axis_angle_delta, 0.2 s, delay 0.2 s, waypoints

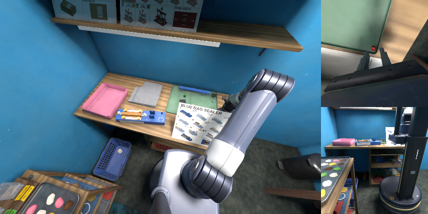R 527 -185 845, 1 0 -100, 49 -87 1, 33. Base. Head 14 56. Camera 11 170 1605, 54 14 -83, 24 -97 0

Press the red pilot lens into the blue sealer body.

position: 0.0 0.1 0.0
base: 0.0 0.0 0.0
